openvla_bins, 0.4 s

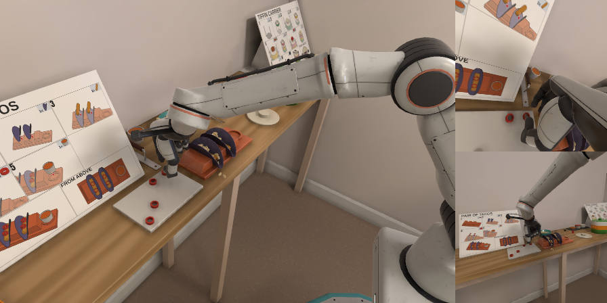R -172 43 910, -9 79 60, -41 -58 70, 14, tips 24 42 155, 25 92 156, 9 62 105, -14 57 94, -30 55 85. Base. Camera 1491, 9 -79 -60

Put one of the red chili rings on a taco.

128 138 135 128 128 128 19 128 133 128 128 127 128 128 128 128 128 128 128 128 128 128 128 128 128
